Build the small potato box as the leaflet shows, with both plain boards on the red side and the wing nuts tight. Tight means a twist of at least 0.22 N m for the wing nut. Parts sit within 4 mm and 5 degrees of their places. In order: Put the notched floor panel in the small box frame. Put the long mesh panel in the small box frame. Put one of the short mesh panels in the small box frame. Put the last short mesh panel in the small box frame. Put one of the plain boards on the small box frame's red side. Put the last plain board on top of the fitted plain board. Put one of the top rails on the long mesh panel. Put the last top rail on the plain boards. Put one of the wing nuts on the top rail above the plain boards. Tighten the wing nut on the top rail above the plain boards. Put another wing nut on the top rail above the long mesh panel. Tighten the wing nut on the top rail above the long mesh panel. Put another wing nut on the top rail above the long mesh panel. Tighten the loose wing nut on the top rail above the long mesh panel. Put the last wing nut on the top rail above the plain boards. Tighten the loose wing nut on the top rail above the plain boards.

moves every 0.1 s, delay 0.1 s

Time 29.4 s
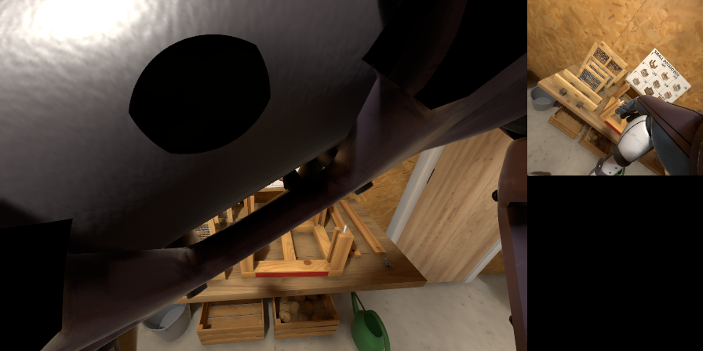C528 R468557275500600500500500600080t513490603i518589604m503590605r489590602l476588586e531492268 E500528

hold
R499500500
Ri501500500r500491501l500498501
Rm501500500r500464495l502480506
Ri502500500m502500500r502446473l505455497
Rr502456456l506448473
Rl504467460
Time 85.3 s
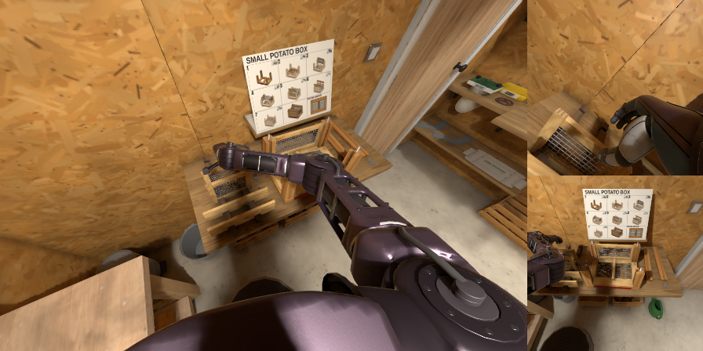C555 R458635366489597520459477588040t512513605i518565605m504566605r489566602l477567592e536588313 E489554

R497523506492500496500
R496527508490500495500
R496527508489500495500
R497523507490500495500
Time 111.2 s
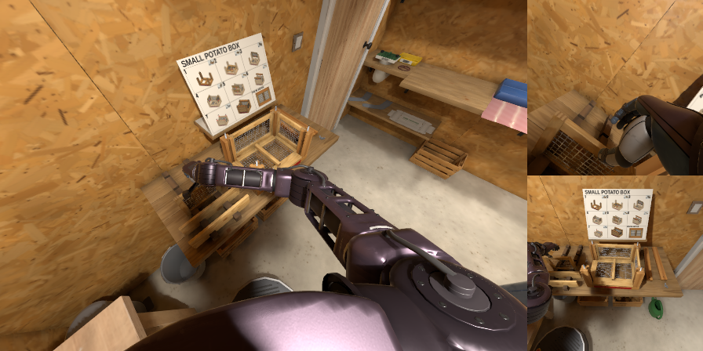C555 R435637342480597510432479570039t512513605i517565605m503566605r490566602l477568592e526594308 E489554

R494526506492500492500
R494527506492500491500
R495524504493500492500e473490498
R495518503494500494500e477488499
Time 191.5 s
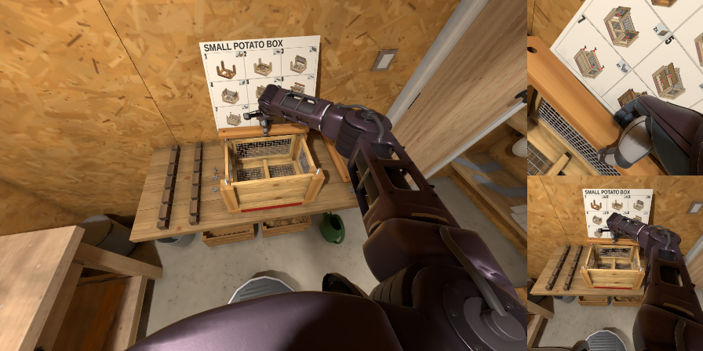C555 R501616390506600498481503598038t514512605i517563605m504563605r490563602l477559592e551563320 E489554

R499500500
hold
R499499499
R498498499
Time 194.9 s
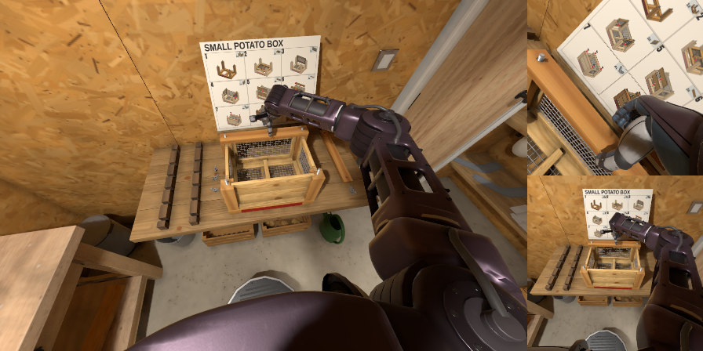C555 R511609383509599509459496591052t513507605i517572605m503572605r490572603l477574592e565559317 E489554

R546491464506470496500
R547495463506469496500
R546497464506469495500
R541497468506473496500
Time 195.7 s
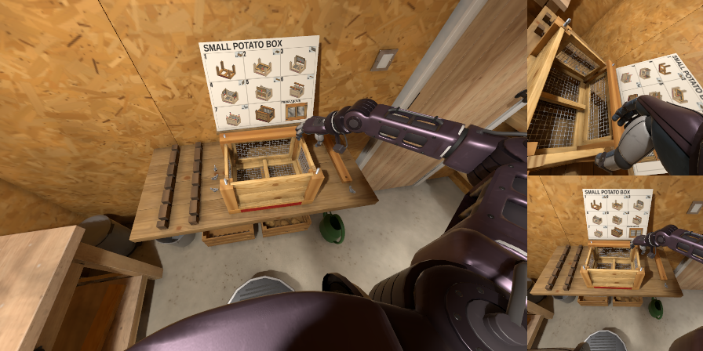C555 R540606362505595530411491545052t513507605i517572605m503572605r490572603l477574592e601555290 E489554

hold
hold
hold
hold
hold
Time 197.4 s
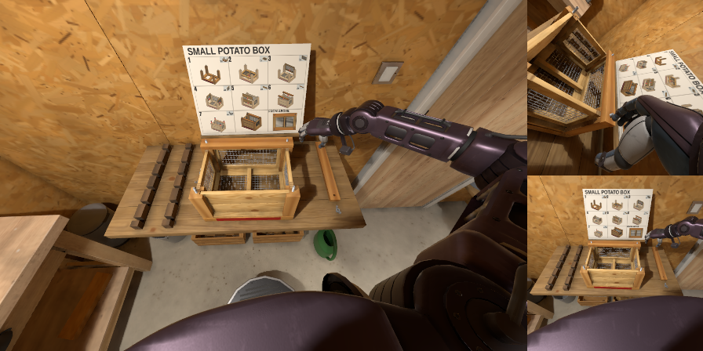C555 R541606361505595531410491543052t513507605i517572605m503572605r490572603l477574592e602555289 E489554

B511444525
B510446524
B510448523
B509452522
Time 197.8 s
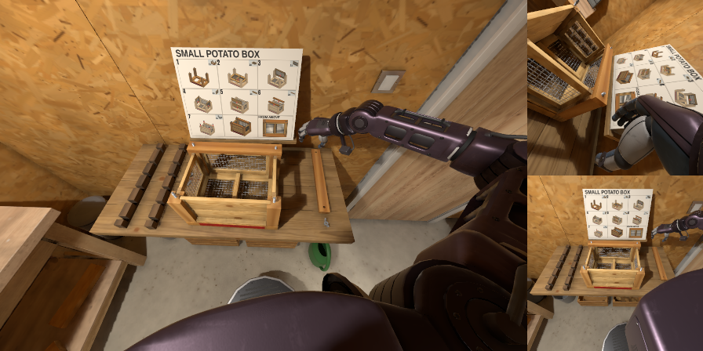C555 R541606361505595531410491543052t513507605i517572605m503572605r490572603l477574592e599555287 E489554

B508459519
B507464517
B505470514
B504477511
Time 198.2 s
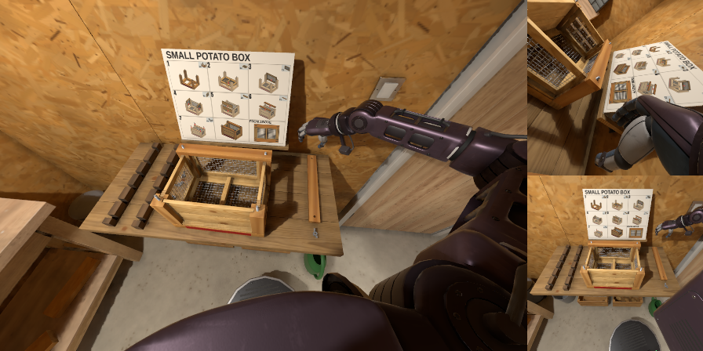C555 R541606361505595531410491543052t513507605i517572605m503572605r490572603l477574592e601555289 E489554

B503485507
B501492503
hold
hold
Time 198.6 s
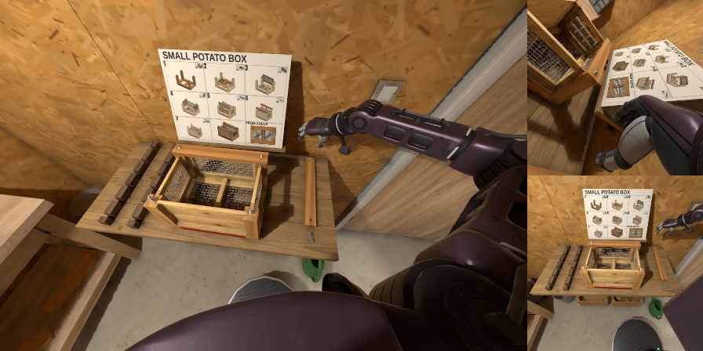C555 R541606361505595530410491543052t513507605i517572605m503572605r490572603l477574592e601555289 E489554

hold
hold
hold
hold
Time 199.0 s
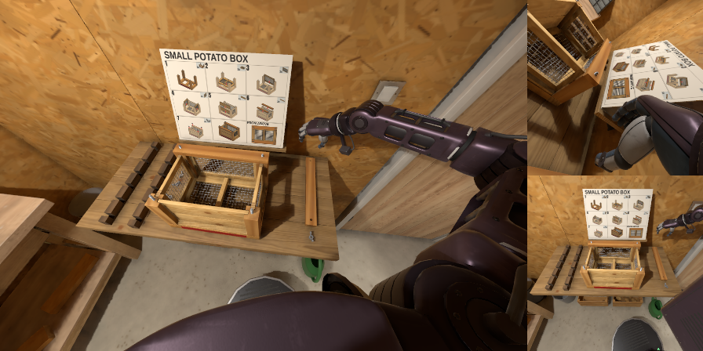C555 R541606361505595531410491543052t513507605i517572605m503572605r490572603l477574592e602555289 E489554

hold
hold
R509510491496495499500t500499500i500501500m500501500r500501500l500501500
R520522484491490499500
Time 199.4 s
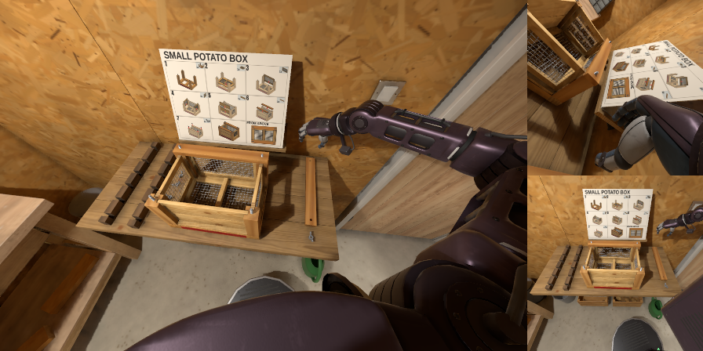C555 R543608360505596528409493540052t513507605i517572605m503572605r490572603l477574592e603556288 E489554

R524536483489487499500
R523549484488486499500
R516558491490489500500
R507561498493492500500
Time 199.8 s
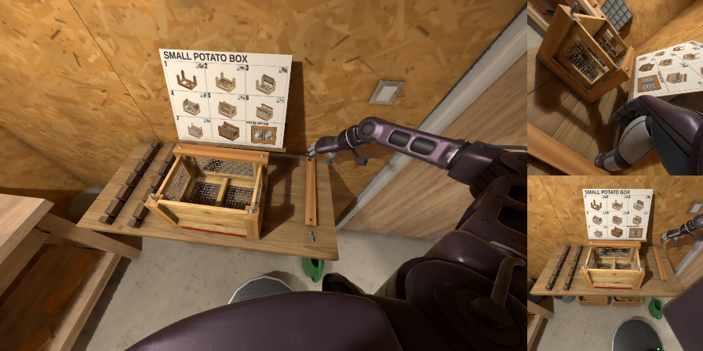C555 R553632354501599512403498522054t513506605i517573605m503572605r490573603l477575592e601562289 E489554

R503558501495494499500
R502552501496495499500e478528517
R501539500497497500500e482521511
R500525500498498500500
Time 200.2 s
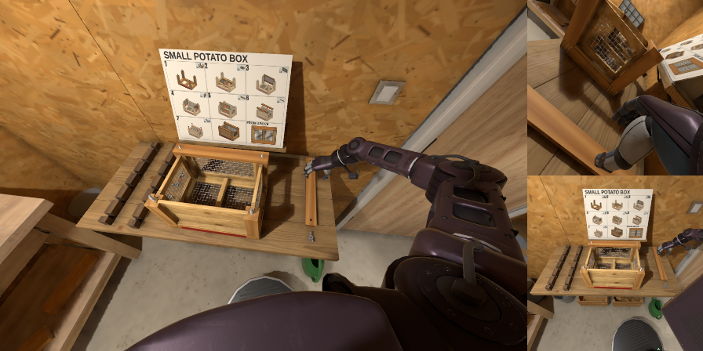C555 R554652354500600505401499516054t513506605i517573605m503572605r490573603l477575592e592574295 E489554

R500511499
hold
R499499499
hold
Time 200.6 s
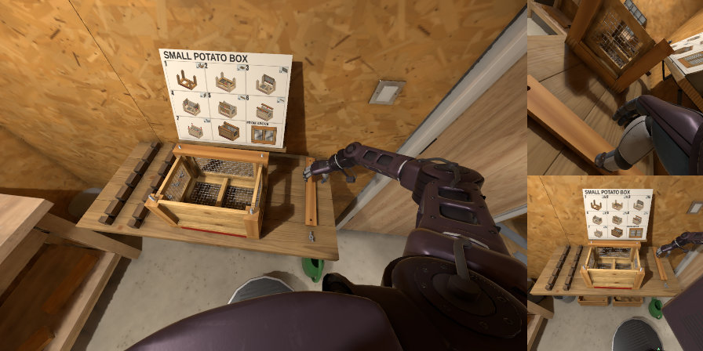C555 R554654354500600505401500516054t513506605i517573605m503572605r490573603l477575592e591576296 E489554

R499501500
R499512500
R499523501
R500528502500500499500
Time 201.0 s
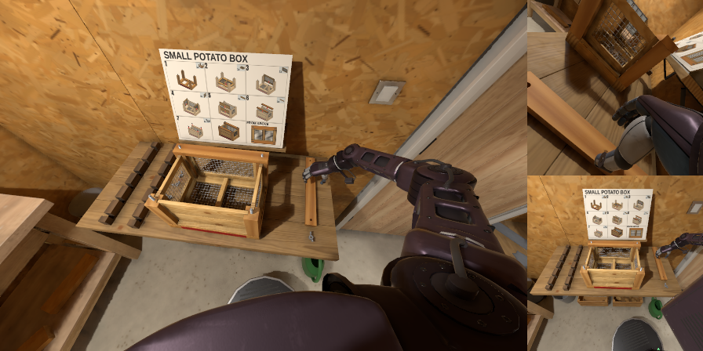C555 R554659355500600505401500515054t513506605i517573605m503572605r490573603l477575592e587580297 E489554

R500529502
R499525502
R499520501
R500511500
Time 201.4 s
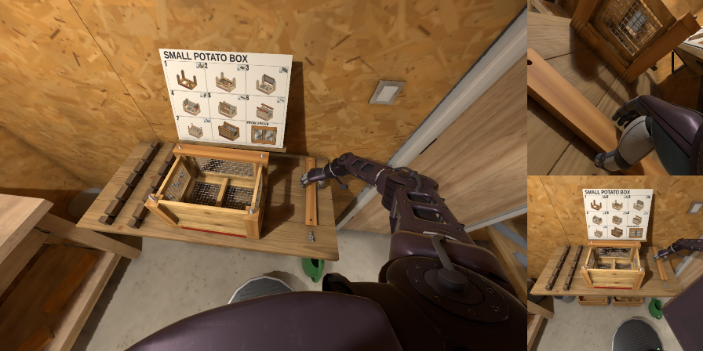C555 R554671356501600504401500515054t513506605i517573605m503572605r490573603l477575592e579588299 E489554

hold
hold
R499499499
Rt500505500i500495500m500495500r500495500l500496500
hold
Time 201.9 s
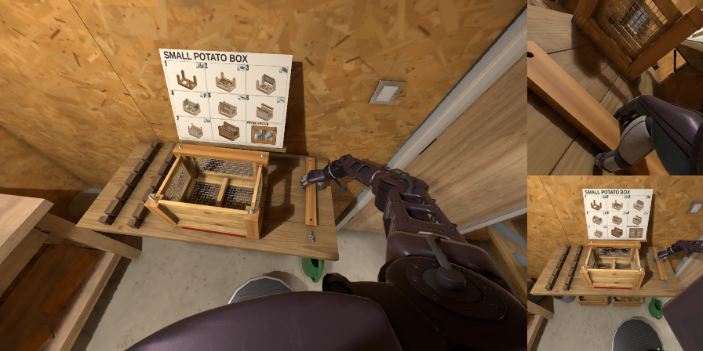C555 R554672356501600505401501515054t513506605i517573605m503572605r490573603l477574592e578589299 E489554

Ri500495500m500495500
Rt499504500i500495500m500495500r500495500l500497499
Rt499504500i500495500m500495500r500495500l500496500
Rt500504500i500495500m500495500r500495500l500496500
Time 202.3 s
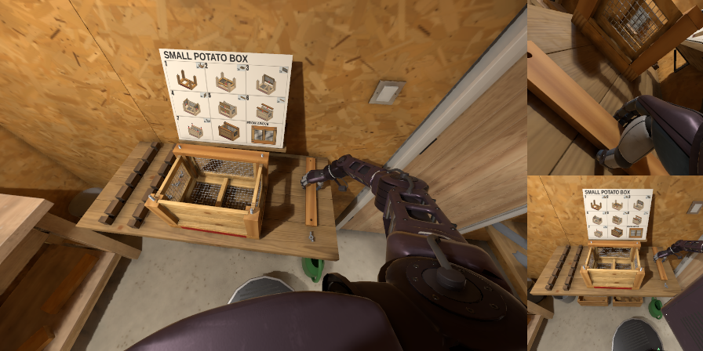C555 R554671356501600505401501515042t513511605i517566605m503566605r490566603l477568592e578589299 E489554

Ri500498500m500499500r500499499l500494500
Rt501515498i500494499m500497499r500498499
Rt502525494i500489498m500495498r500497499
Rt502528493i500487497m500493498
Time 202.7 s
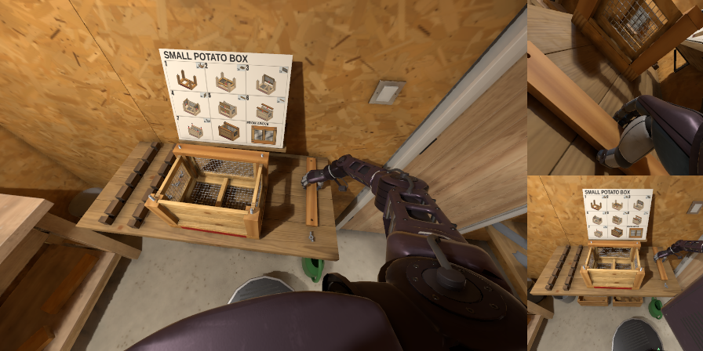C555 R554671356501600505401501515040t513512605i517564605m503565605r489565602l477562592e578589299 E489554

R499497499t502528492i500485497m500491498l500499500
R499485499i500484497m500490498l500498500
R499470499e523476497
R499456498501499500500t501527493e528468496
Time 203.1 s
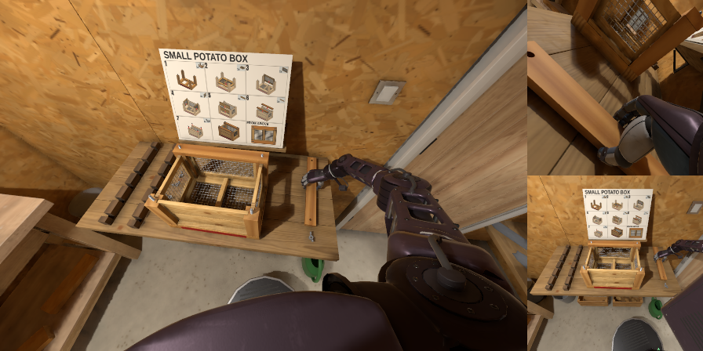C555 R554667356501600505401501515038t514514604i518565605m503565605r489565602l477561592e583584298 E489554

R499449498e527467494
R499442499e525466492
R499439499e521468493
R499438499e517470493
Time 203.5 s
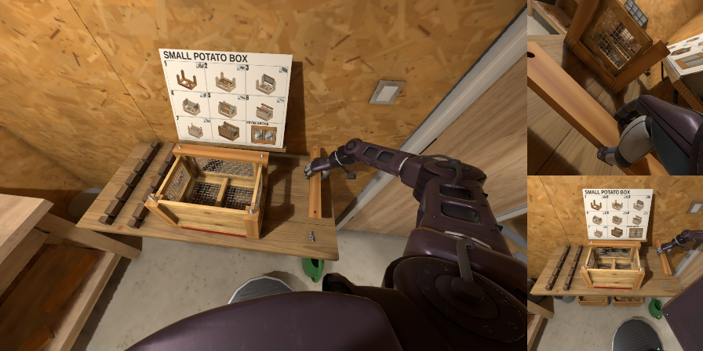C555 R554641356501600506401501515038t514514605i518565605m503565605r489565602l477560592e594569295 E489554

R498437499e514472493
R498439499499501501500e511475493
R495441499499504501500
R485448498499515502500
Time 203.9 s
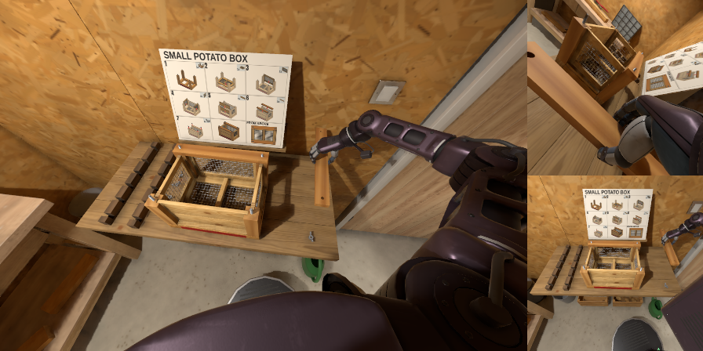C555 R554618356501600505401500516038t514514605i518565605m503565605r489565602l477560592e599558292 E489554

R475461497499527502500t500527493
R469477497498533503500
R466489497498535504500
R468494497498533504500
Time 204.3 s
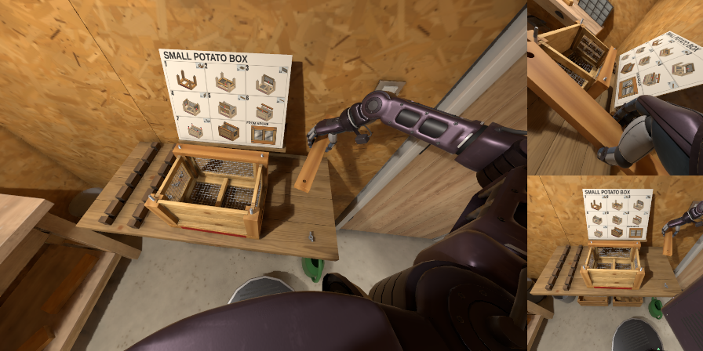C555 R543604355500600503416498554038t513514605i518564605m503565605r489565602l477560592e602553289 E489554

R473495497499528504500
R480496498500521503500
R487497498500515502500
R493498499
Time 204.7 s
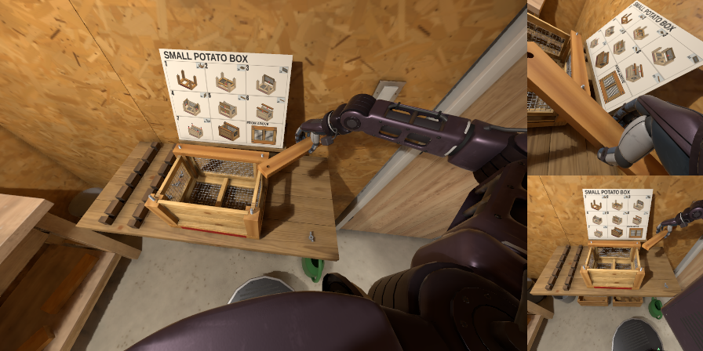C555 R533603354496600503444495582038t513514605i518564605m503565605r489565602l477560592e600553292 E489554

R497499499500502501500
hold
hold
hold
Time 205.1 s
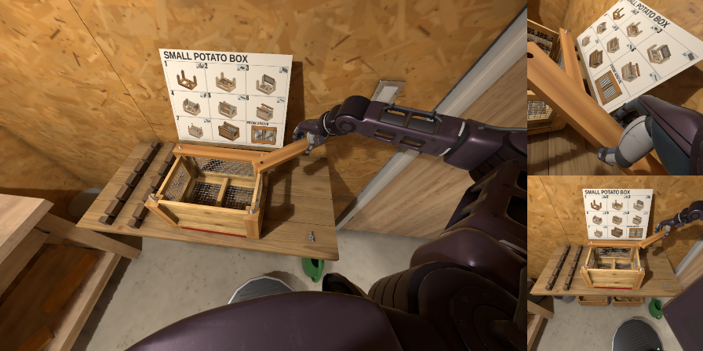C555 R532602354495600503445495583038t513514605i518564605m503565605r489565602l477560592e600553292 E489554

B499504498
B498511495
B496519491
Rt499527492r501496500 B494527487
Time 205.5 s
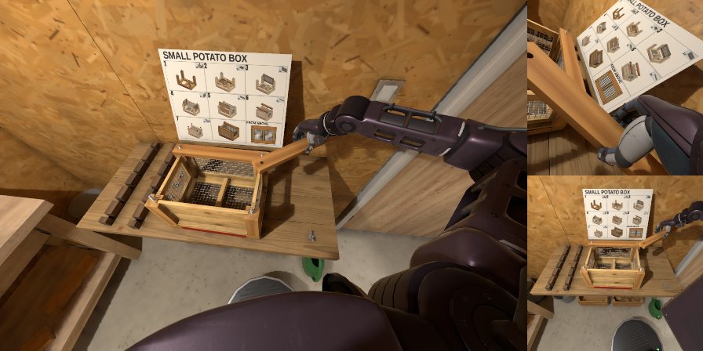C555 R531603354495600503445495583038t513513605i518564605m503565605r489565602l477560592e598553292 E489554

B492535484
B491542481
B490549477
B489554474
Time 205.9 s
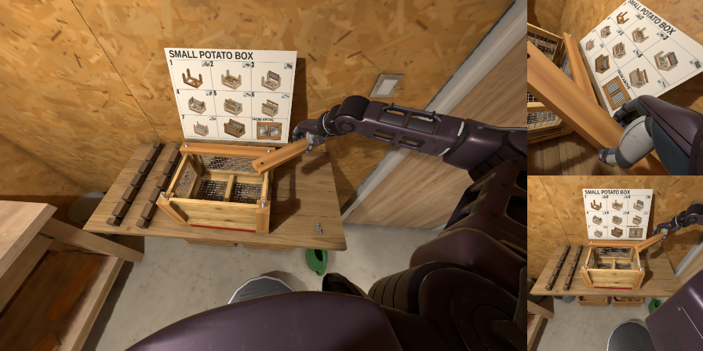C555 R531602354495600503445495583038t511513604i518564605m503565605r490565603l477560592e597553290 E489554

Rt502528493i499485497 B488559472
B487563471
B487566469
B487568468
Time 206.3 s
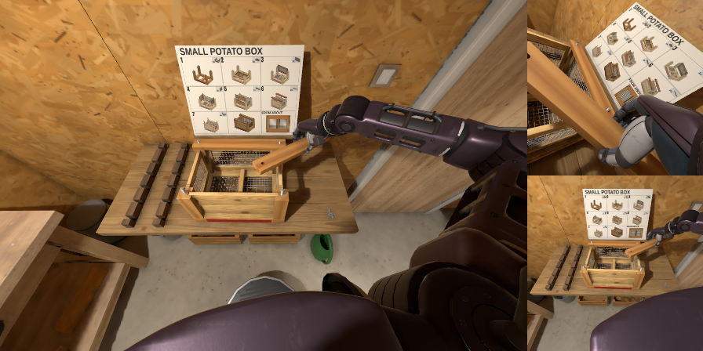C555 R532603354495600503445495583038t512513604i517564605m503565605r490565603l477560592e596553289 E489554

B487568468
B486568469
B487566469
B487565469
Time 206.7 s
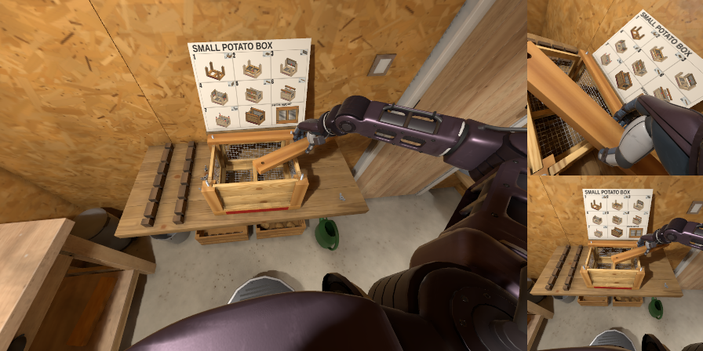C555 R532602354495600503445495583038t512513604i517564605m503565605r490565603l477560592e597553289 E489554

B488561471
B489556474
B489551476
B490546479
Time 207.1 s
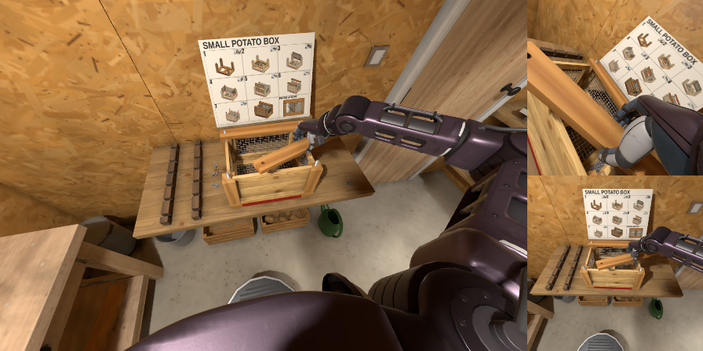C555 R533602354495600503445495583038t512513604i517564605m503565605r490565603l477560592e601553292 E489554

B492540482
B494531485
Rt503528492m501491497r500496499 B495524488
B496516492
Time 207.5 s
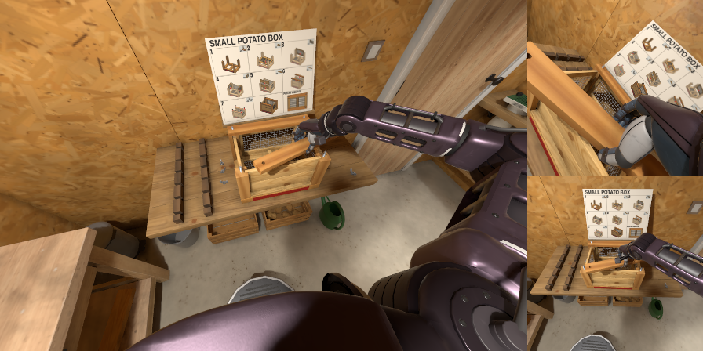C555 R533602354495600503445495583038t512513604i517564605m503565605r490565603l477560592e600553292 E489554

B498508497
hold
hold
hold
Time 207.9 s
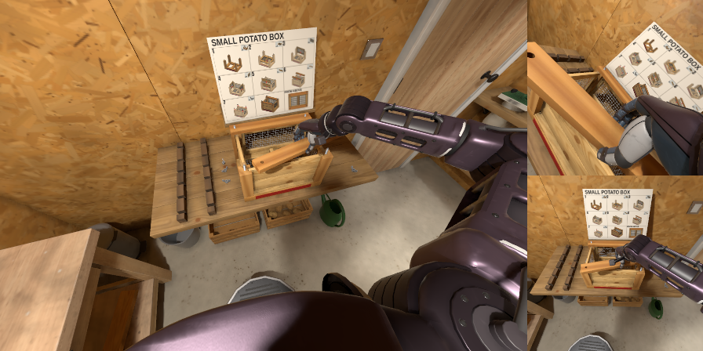C555 R532603354495600503445495583038t514513604i517564605m504564605r490564602l477560592e600553292 E489554

hold
hold
hold
hold
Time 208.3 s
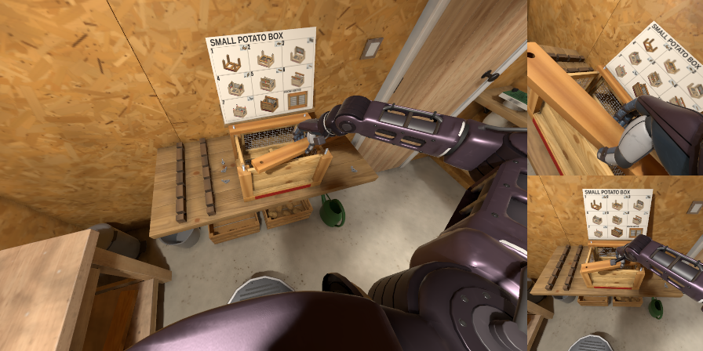C555 R532602354495600503445495583038t514513604i517564605m504564605r490564602l477560592e600553292 E489554

Rt500528493
hold
hold
R492500499500505498500
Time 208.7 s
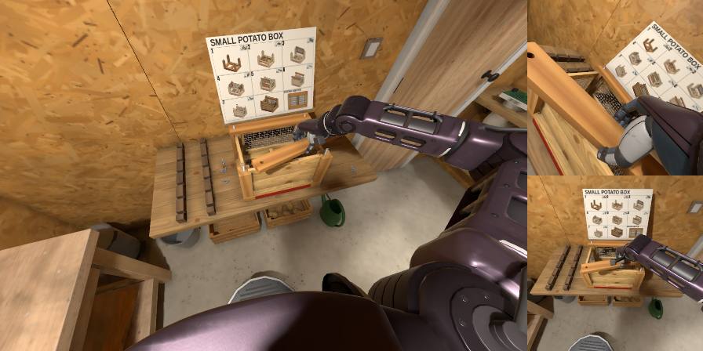C555 R532603354495600503445495583038t513513605i517564605m504564605r490564602l477560592e600553292 E489554

R484503500499513496500
R477506502499519495500
R473510502499521494500
R479513501500516495500
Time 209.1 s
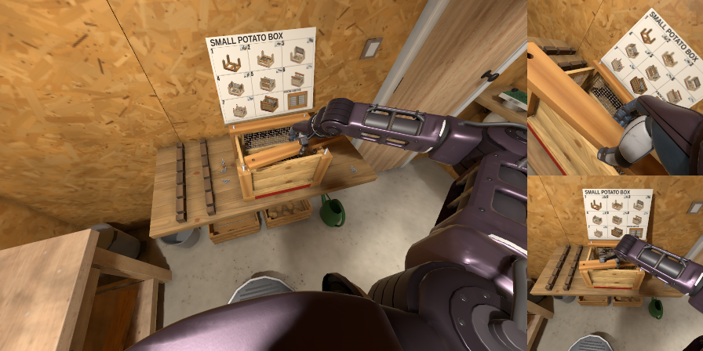C555 R525605355501600502464499593038t513513605i517564605m504564605r490564602l477560592e591555302 E489554

R489515500500509498500
R497512499
hold
hold
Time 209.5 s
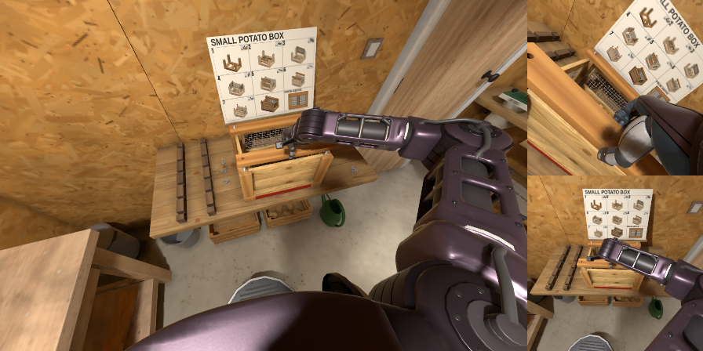C555 R522611355504600501475500597038t513513605i517564605m504564605r490564602l477560592e587558304 E489554

hold
hold
hold
R498504499500499500500
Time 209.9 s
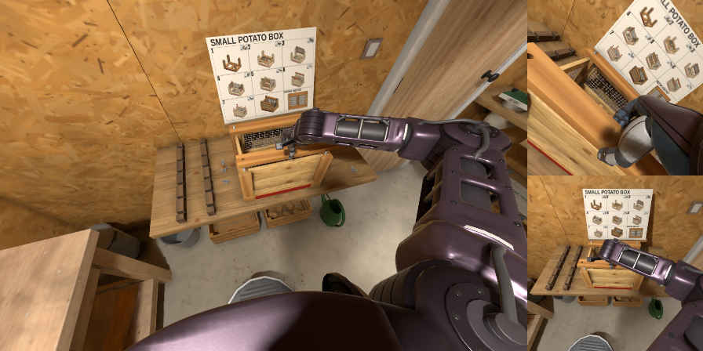C555 R522610355504600501475500597038t513513605i517564605m504564605r490564602l477560592e587558304 E489554

R497508500499498500500
R497506500
hold
hold
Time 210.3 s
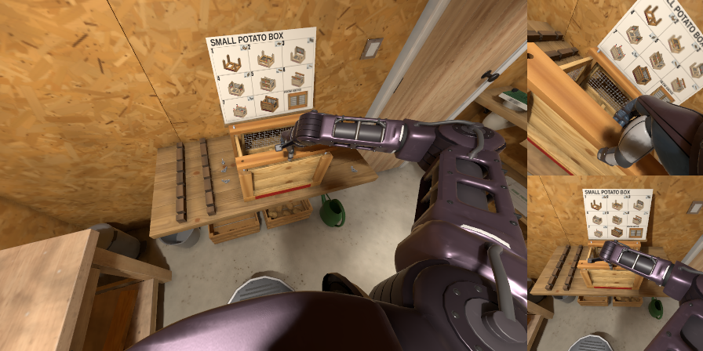C555 R521613356504600500473501596038t513513605i517564605m504564605r490564602l477560592e586559305 E489554

Rt499528492r500497500
R500499498500500501500
R500499498499500501500
R500499499498500501500
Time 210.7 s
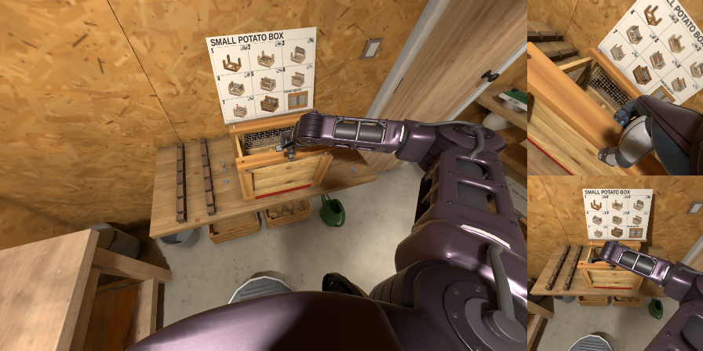C555 R521613355503600499473502596038t512513605i517564605m504565605r489565603l477560592e587559305 E489554

R500499499
hold
hold
R498499499501501499500t502528492
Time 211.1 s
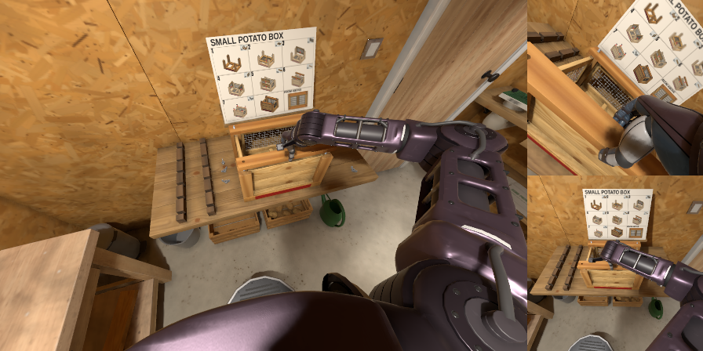C555 R521613355503600498473502596038t512513605i517564605m504565605r489565603l477560592e587559304 E489554

R497499499503503498500
hold
hold
hold
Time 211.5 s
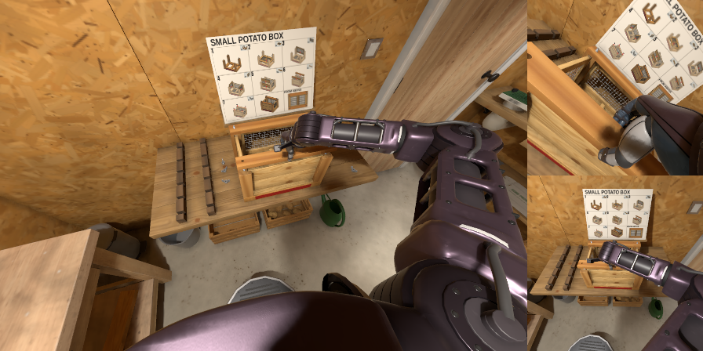C555 R521613355504600501476501597038t512514605i517564605m504565605r489565603l477560592e586559305 E489554

hold
R500501499
R500503499499499500500
R499504498
R499503498
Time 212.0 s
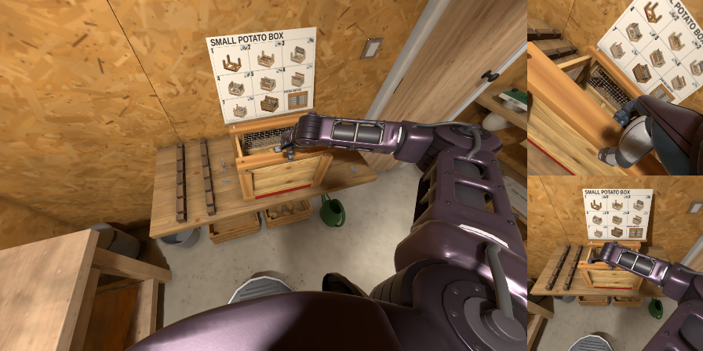C555 R521615355504600500475502597038t512514605i517564605m504565605r489565603l477560592e586560305 E489554

R499502499
R499501499
hold
hold
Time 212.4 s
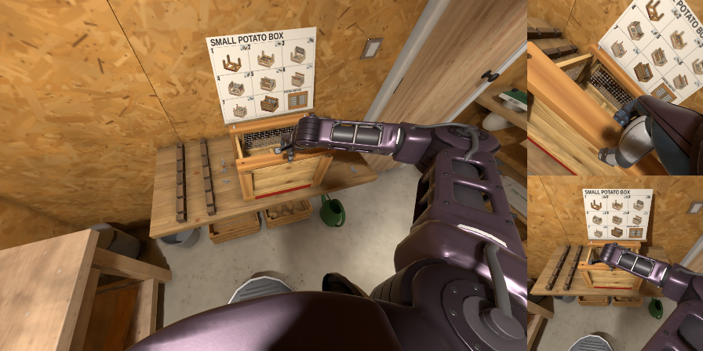C555 R521616355504600500475502597038t512514605i517564605m504565605r489565603l477560592e586560305 E489554

hold
R499506499
R499513499501501499500
R498514499e498504501
R498510499501500500500t503528492i500484496m500491498
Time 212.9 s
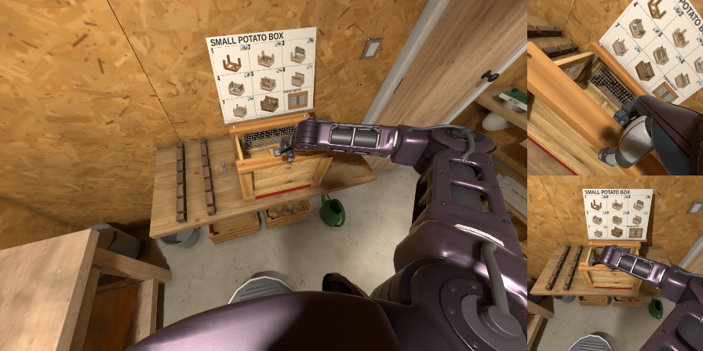C555 R521620355505600500476501597038t512514605i517564605m504565605r489565603l477560592e585562305 E489554

R499504499
hold
hold
hold
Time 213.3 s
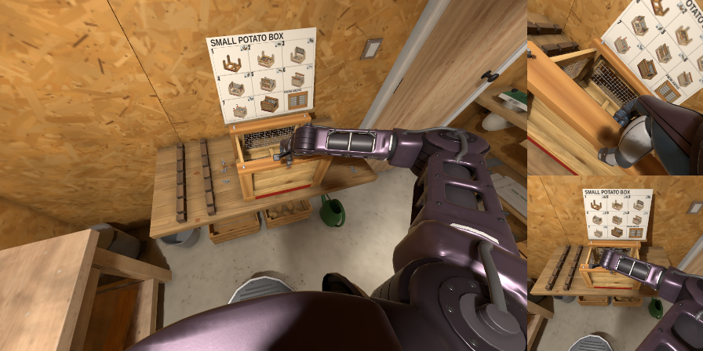C555 R521622356505600501475500597041t512512605i518565606m503565605r489565603l477560592e585563305 E489554

Rt501514498i500492499m500495499r500498500
Rt499500500i500500501m500499500r500499500
Rt500498500i500502500m500502500r500502500l500502500
Rt500496500i500504500m500504500r500505500l500505500
Rt500492499i500508499m500508499r500508500l500513500
Rt500494500m500507500r500506500
Rt500497500i500503500m500503500r500502500
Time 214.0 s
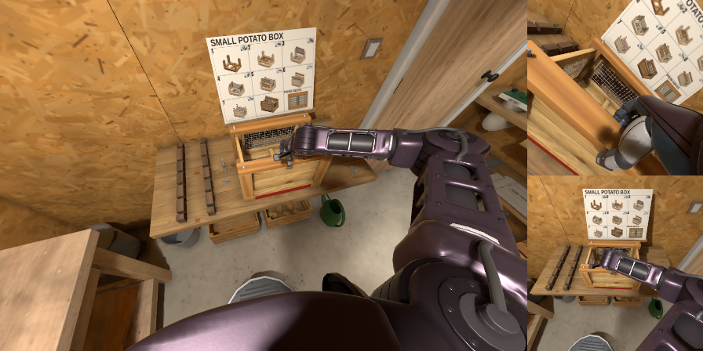C555 R521622356505600501475500597054t512506604i518572605m503572605r489572603l476571592e585563305 E489554

Rt500501500
hold
Ri500499500m500499500
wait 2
R499487499
R499475499
